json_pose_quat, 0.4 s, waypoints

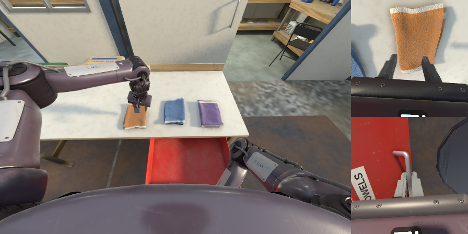R 129 -96 701, 63 0 -77, -77 -1 -63, 8. L 564 202 926, 19 25 -95, 4 96 26, 50. Base. Head 0 54. Camera 130 -1 1449, 58 0 -82, 0 -100 0
{"right": {"position": [0.129, -0.096, 0.701], "rotation": [0.238, -0.671, 0.661, -0.239], "gripper": 0.008}, "left": {"position": [0.564, 0.202, 0.926], "rotation": [0.089, 0.034, 0.987, 0.128], "gripper": 0.050}, "base": [0.000, 0.000, 0.000], "head": [-0.001, 0.948]}

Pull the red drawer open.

{"right": {"position": [0.115, -0.093, 0.703], "rotation": [0.236, -0.668, 0.665, -0.235], "gripper": 0.000}, "left": {"position": [0.564, 0.202, 0.927]}}
